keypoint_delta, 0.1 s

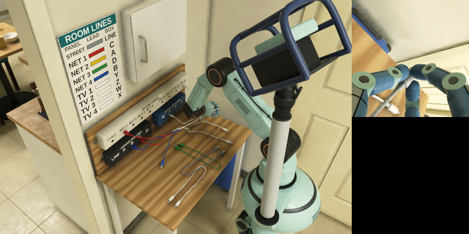R 221 1074 1347, 59 48 64, 80 -40 -44, 8, tips 0 -10 147, 8 5 147, -12 11 147. Base. Camera 1200, 0 64 76, 100 1 0

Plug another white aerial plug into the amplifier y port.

R523494520507497496493503504t500508496i500500500m507489495 B500500500
